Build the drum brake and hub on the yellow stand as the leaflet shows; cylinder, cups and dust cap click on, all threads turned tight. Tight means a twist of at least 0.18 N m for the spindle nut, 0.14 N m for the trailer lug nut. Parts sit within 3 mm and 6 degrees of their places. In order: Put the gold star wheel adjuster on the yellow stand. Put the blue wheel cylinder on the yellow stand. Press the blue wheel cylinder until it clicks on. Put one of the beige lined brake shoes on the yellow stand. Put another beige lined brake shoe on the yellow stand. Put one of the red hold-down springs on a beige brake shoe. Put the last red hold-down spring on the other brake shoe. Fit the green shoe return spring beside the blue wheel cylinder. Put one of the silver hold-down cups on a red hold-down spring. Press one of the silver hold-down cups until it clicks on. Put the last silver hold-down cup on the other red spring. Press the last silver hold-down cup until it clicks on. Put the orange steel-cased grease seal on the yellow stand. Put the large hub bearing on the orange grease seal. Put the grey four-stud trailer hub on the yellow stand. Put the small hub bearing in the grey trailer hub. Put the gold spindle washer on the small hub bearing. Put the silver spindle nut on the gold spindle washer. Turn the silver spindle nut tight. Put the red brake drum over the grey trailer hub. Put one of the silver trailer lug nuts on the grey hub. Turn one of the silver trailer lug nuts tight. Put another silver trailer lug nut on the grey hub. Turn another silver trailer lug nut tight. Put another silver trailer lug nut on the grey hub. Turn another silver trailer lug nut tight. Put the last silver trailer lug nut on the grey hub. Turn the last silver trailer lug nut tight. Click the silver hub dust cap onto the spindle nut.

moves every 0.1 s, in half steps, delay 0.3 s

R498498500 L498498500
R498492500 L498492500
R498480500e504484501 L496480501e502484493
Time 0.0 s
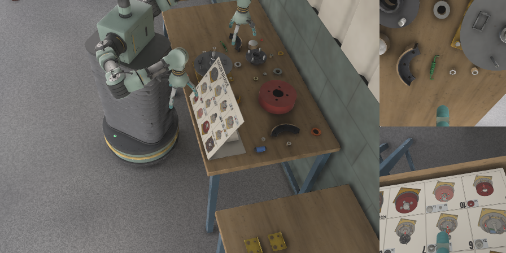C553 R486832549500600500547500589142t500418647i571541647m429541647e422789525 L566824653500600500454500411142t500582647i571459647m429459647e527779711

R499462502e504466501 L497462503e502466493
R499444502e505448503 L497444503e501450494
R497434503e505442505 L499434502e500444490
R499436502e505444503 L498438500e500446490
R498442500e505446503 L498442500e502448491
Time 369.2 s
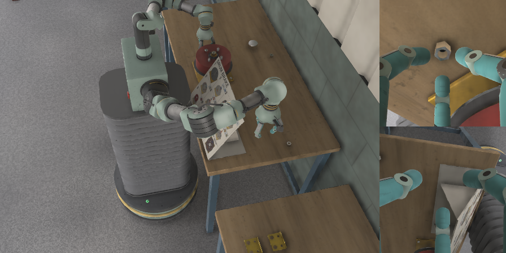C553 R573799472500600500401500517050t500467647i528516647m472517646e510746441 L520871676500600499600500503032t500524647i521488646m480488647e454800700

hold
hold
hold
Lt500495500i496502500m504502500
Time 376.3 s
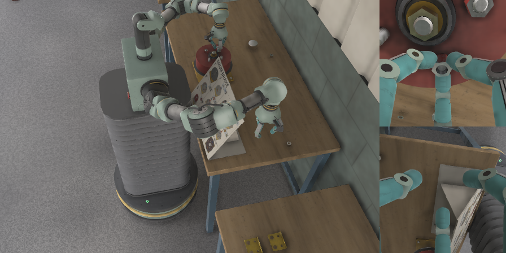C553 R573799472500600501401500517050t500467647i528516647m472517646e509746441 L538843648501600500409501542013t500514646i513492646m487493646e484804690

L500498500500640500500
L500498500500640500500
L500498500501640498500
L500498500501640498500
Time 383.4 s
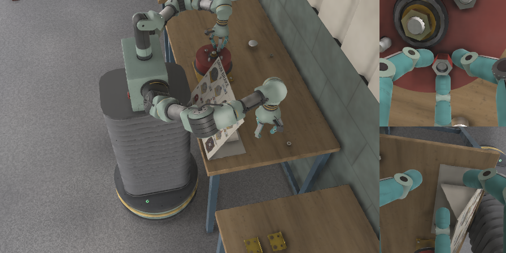C553 R573799472500600501401500517050t500467647i528516647m472517646e509746441 L538843648493599488414500552024t500520647i517490646m482490647e483799691

L498498499499516497500t500499500i500501500m505503500
L498498499496556494500t500497499i496503498m505503498
L497498501493598488500t500490495i487508493m513507492
L497498501490630484500t500486493i483510490m517509489
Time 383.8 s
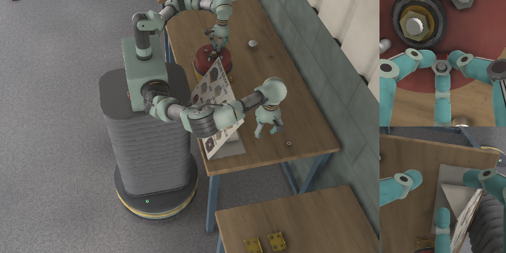C553 R573799472500600501401500517050t500467647i528516647m472517646e509746441 L538843648493599489416500554017t500516647i515491647m486492647e483799691

L496498500490642484500
L496496498491644482500i483511489m517509489
L498496499491646482500t500486492i482513488m520510487
L497496501489646481500t500484491i480514486m522511485
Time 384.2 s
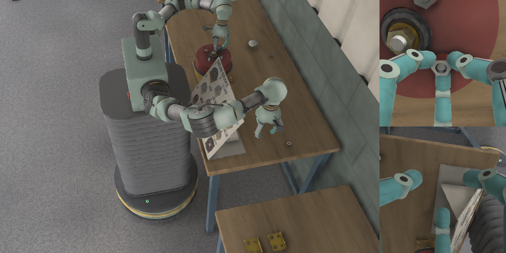C553 R573799472500600501401500517050t500467647i528516647m472517646e509746441 L538844648493599488458508591014t500514646i513491646m487493647e483797691

L497496501488646483500t500486493i483513489m520510487
L496496500488646483500t500485492i481514487m523511485
L496496500491646482500t500484492i480515486m524512484
L496496500491646482500
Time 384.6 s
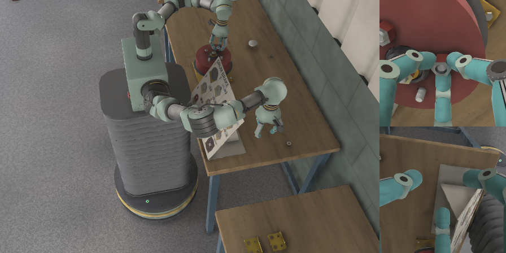C553 R573799472500600500401500517050t500467647i528516647m472517646e509746441 L538844648493599488543513589013t500514646i513491646m487493647e482793692

L497496501489646481500
L497496501488646483500i482515487m525511483
L497496501488646483500
L497496501491646482500
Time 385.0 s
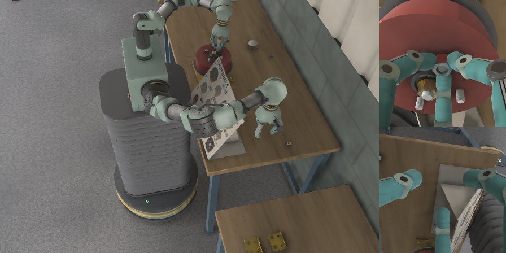C553 R573799472500600501401500517050t500467647i528516647m472517646e509746441 L538844648493599489599508514013t500514646i512491645m487494647e482789692

L497496501489646481500
L497496501489646481500t500482490i483514488m525510483
L497496501488646483500
L497496501490646484500
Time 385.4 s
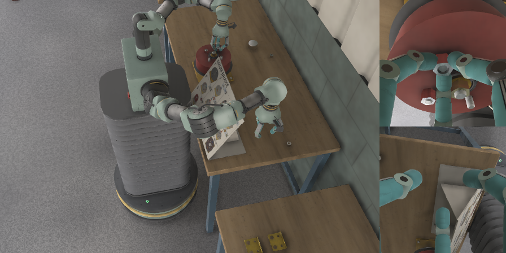C553 R573799472500600501401500517050t500467647i528516647m472517646e509746441 L538844648493599489574498433013t500515646i512492645m487494647e481787692

L497496501490646484500
L497496501491646482500i482512489m524510484
L498496499489646481500
L498496499488648483500
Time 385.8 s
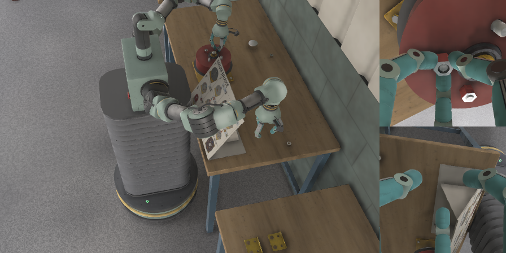C553 R573799472500600501401500517050t500467647i528516647m472517646e509746441 L538844648493599489508489401013t500515647i513493645m488494646e481785691

L498496499490640484500m522510485
L498496499494598490500
L498496499496552494500
Lt500484491i483510490m518509489
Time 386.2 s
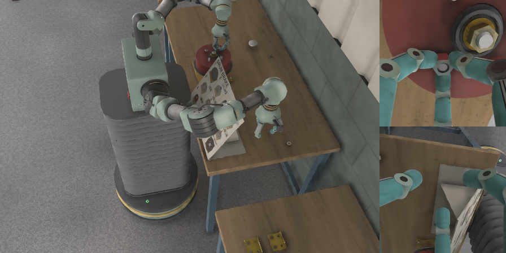C553 R573799472500600500401500517050t500467647i528516647m472517646e509746441 L538844648493599489422488439013t500515647i514493645m489493646e481782691

Lt500486493i486508493m515507492
hold
hold
hold
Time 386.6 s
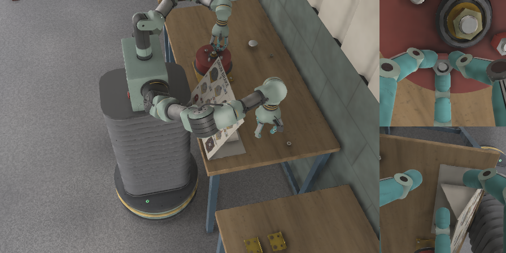C553 R573799472500600500401500517050t500467647i528516647m472517646e509746441 L538844648494599489410489459013t500515647i514493646m489493645e481782691

hold
L499496497
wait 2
L499494497499498502500t500493496i493504496m508504496
L499492497499492502500t500499500i499500500m501500500
L499482497501478503500t500501500i501499500m499499500
L498472499503458504500t500503500i502499500m498499500
L498474499505424509500t500503499i503498499m498499499
L498486499507394512500i502499500e506496496
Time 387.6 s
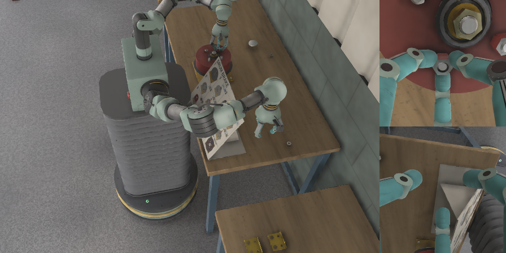C553 R573799472500600500401500517050t500467647i528516647m472517646e509746441 L538844648493599488410489457015t500516647i514493646m487492646e481782691

L497496501508374515500t500502500m498499500
L497498501510366516500i501499500
L497498501509364518500i500499500m498499500
L497498501510362516500
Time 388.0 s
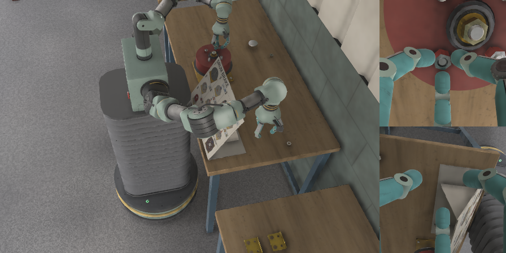C553 R573799472500600501401500517050t500467647i528516647m472517646e509746441 L538840648493599488434487426021t500519646i517491646m485491646e481781691

L498498499510362516500
L496498498510362516500
L496498498508364515500m500500501
L497498501508364515500
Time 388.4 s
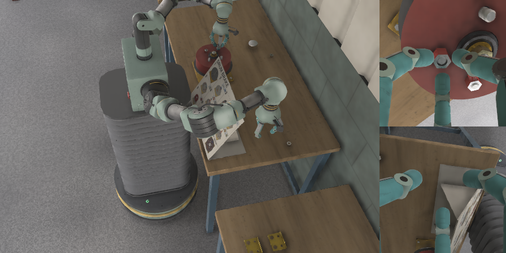C553 R573799472500600501401500517050t500467647i528516647m472517646e509746441 L538840648493599489518490402024t500520647i517490646m483490646e481783691

L497498501510362516500
L497498501510362516500
L498498499510362516500
L498498499510364516500
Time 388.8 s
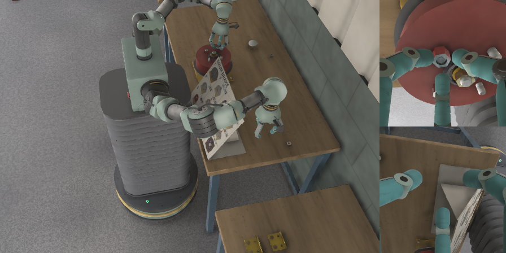C553 R573799472500600501401500517050t500467647i528516647m472517646e509746441 L538840648493599488584499446024t500520647i517490646m483490647e482785691

L498498499510364516500
L498498499508362515500
L497498501508362515500
L497498501508362515500
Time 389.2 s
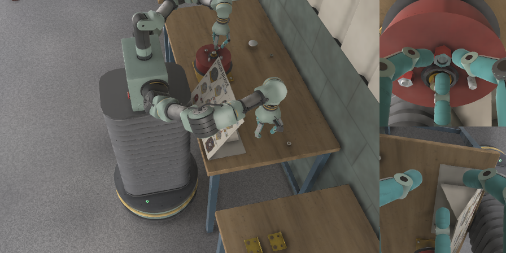C553 R573799472500600501401500517050t500467647i528516647m472517646e509746441 L538840648493599489597509524024t500520647i517490646m483490647e482788691

L497498501509364518500
L498498499509364518500
L498496499510364516500
L498498499510362516500
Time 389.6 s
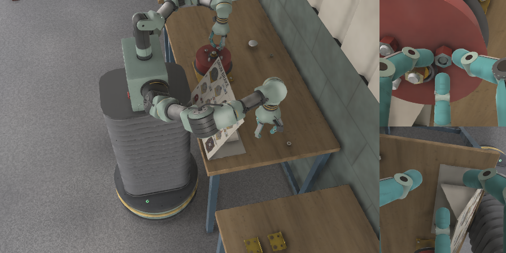C553 R573799472500600501401500517050t500467647i528516647m472517646e509746441 L538840648494599488547513587024t500520647i517490646m483490647e482792692

L498498499510362516500
L498500499508368515500
L497510501507394512500
L497520501505428509500
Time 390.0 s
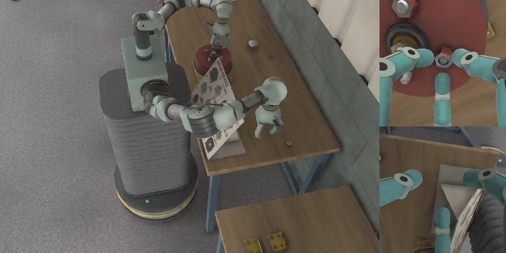C553 R573799472500600501401500517050t500467647i528516647m472517646e509746441 L538840648493599489478510597024t500520647i517490646m483490647e483794691

L496520500502462505500
hold
hold
L498498499
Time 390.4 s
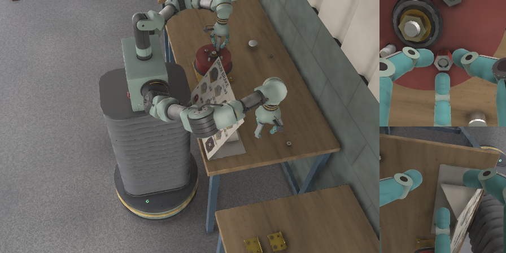C553 R573799472500600501401500517050t500467647i528516647m472517646e509746441 L538843648493599488420501560024t500520647i517490646m483490647e483799691

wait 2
Lt500495500i497502501m505503500
L497498501501504498500
L497498501501506498500t500495500i496502500m505503500
L497498501499516497500t500499500i495503500m501501500
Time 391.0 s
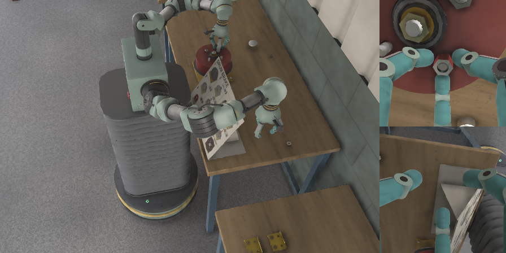C553 R573799472500600501401500517050t500467647i528516647m472517646e509746441 L538844648493599488418501557024t500520647i517490646m483490647e483799691

L498498499496556494500t500498499i498501499m502502499
L498498499493598488500t500491496i490506495m511507494
L497498501492630485500t500485492i483510489m519510488
L497498501490642484500t500486493i484510490
